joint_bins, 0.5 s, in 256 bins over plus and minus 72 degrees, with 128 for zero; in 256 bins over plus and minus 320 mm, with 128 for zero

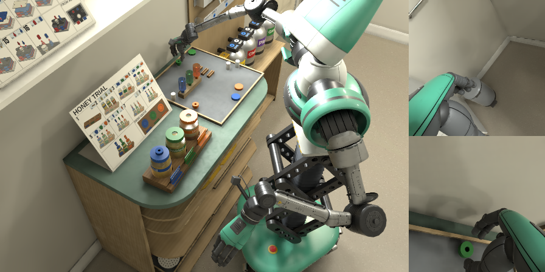R joints 88 68 -119 61 64 -40 74, 509 -641 862, 0 0 -100, 56 -83 0, 42, tips 15 18 124, 23 75 125, 7 75 125, -10 40 66, -21 39 60. L joints -24 41 34 133 29 -87 38, 350 454 970, -1 1 -100, -82 -57 0, 96, tips 15 12 123, 21 -106 124, 4 -106 125, -12 -107 122, -28 -104 102. Torso joints 319. Base. Camera 448 1001 2083, -3 -67 -74, -100 5 -1

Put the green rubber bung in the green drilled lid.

124 122 122 121 132 135 132 112 128 128 128 128 128 128 128 128 128 128 128 128 128 128 128 128 128 128 128 128 128 128 255 128 128 128 128 128 128 128 128 128 128 128 128 128 128 128 128 128 128 128
